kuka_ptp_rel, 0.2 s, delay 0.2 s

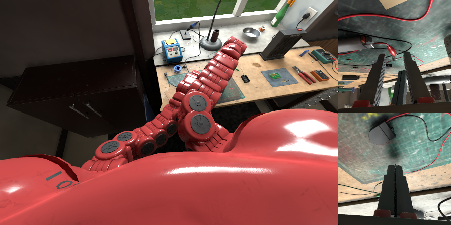R joints -27 33 36 -1 3 -22 -21, 705 -449 13, 40 -15 -90, 42 91 4, 1. L joints -8 17 -28 13 -29 -23 -7, 605 -349 10, 44 -54 -72, 77 63 0, 30. Torso joints 505. Camera 146 -13 589, 44 -8 -89, -18 -98 0

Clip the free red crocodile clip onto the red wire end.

R: PTP_REL {A1 0.31, A2 -0.03, A3 -0.16, A4 -0.14, A5 0.11, A6 0.14, A7 0.06}
R: GRIP(13.6)
